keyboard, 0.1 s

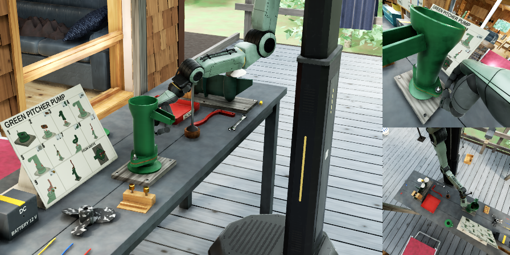R -118 873 2035, -1 97 -24, -100 0 4, 0, tips 22 41 129, 25 68 131, 8 53 81, -13 49 72. Base. Camera 1761, 0 38 92, 100 -1 0

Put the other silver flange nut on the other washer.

> a1 f1 s1 k1
